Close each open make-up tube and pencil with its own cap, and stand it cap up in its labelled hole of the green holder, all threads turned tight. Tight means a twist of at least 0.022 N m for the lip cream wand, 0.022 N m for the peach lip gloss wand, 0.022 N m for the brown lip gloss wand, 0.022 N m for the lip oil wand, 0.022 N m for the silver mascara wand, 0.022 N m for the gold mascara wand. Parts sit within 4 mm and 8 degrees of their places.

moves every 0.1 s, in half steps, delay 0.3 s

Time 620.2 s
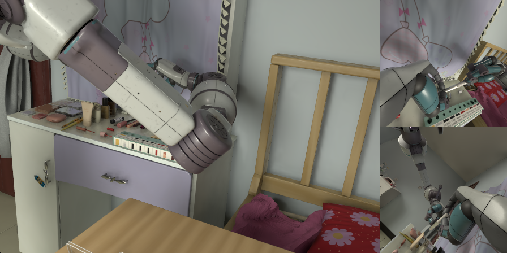C519 R465578587427551545448415512000t524543632i527570635m509554581e509580453 L452590593562564455442499419000t525456634i528431636m509444578e291534609

R498502496434556544500
R498502496451542533500
R499500498468530521500
R497502499478520514500
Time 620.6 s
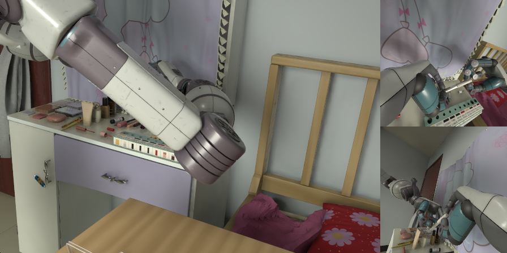C519 R465579587430551549491425565000t524543632i527570635m509555579e514573433 L452590594562564455442499419000t525456634i528431636m509444578e291534609

R497500499480518513500
R499500498480516513500
R499500498480516513500
R499498498480516513500
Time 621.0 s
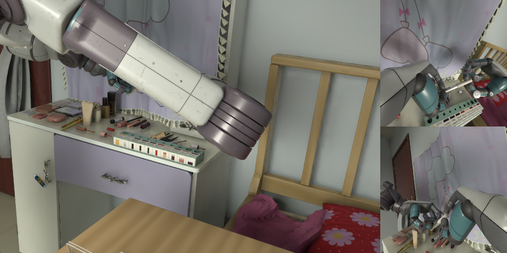C519 R465579587432552551518445581000t524543632i527570635m509555578e524556428 L452590593562564455442499419000t525456634i528431636m509444578e291534609

R499500498477518512500
R500500500477518512500e527420525
R502502499477520512500
R499502498476518515500
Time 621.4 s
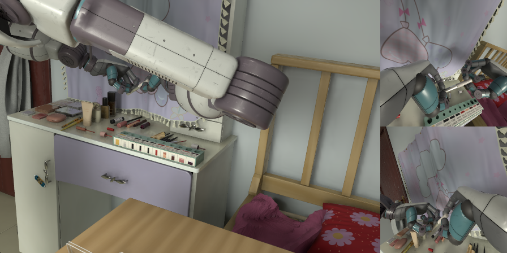C519 R465579586432552552533459585000t524543632i527570635m509555578e531541431 L452590593562564455442499419000t525456634i528431636m509444578e291534609

R499500498476518515500e512454521
R500498500474520516500
R498500501464528523500
R497498499456534528500
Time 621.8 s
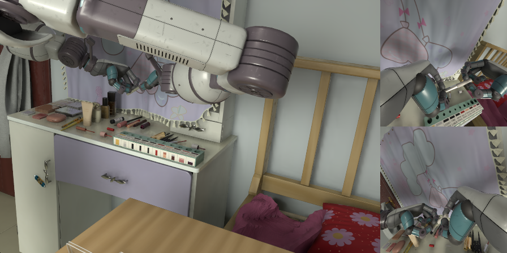C519 R466579586434554552547476585000t524543632i527570635m509555578e535528435 L452590593562564455442499419000t525456634i528431636m509444578e291534609

R497500499447542532500
R497500499438548538500
R497498499435550540500
R497498497436546539500e500446568
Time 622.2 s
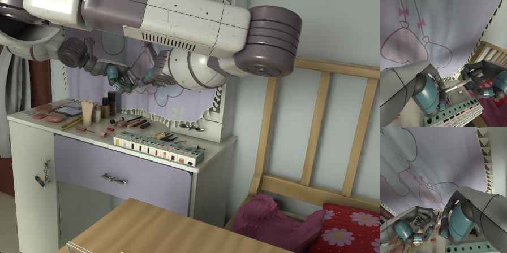C519 R466579586435555552565506576000t524543632i527570635m509555578e537518441 L453590593562564455442499419000t525456634i528431636m509444578e291534609

R496496500445540533500
R496494502453534527500
R499496503462528523500
R499496503469524518500e497480537
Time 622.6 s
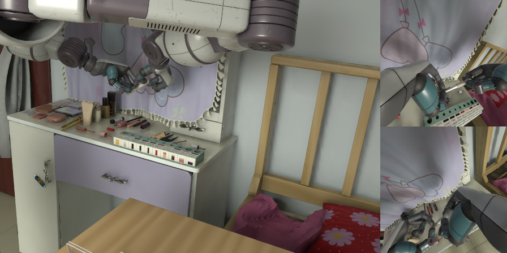C519 R465580585436558550577546545000t524543632i527570635m509555578e538508452 L452590593562564455442499419000t525456634i528431636m509444578e291534609

R499498503474520516500
R498498501476518515500
R500500500474518516500
R500498500474518516500
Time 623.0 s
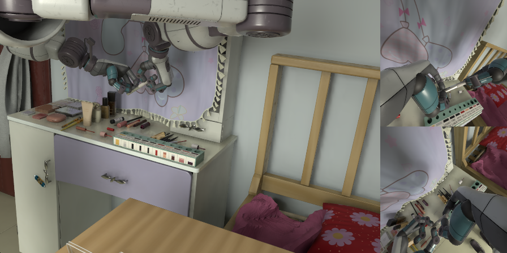C519 R465580584436561547571570506000t523543633i527570635m509555578e537504461 L452590593562564455442499419000t525456634i528431636m509444578e291534609

R501498502476518515500t503507497i501493497
R499500503478518514500t503505498i501495498e495492524 Lt501491497
R498500501480516513500t503503499i501497499 Lt501495498i501508495
R498498501483512512500 Lt500496499i500506496
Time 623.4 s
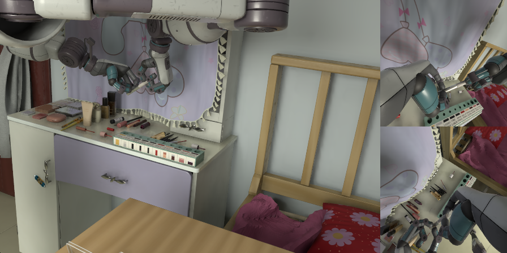C519 R465579584435561545562577485000t523543632i527570635m509555578e536502466 L452590593562564455442499419000t525456634i528430636m509444578e291534609

R500500500488508508500i500497499
hold
R500500500498502501500
hold
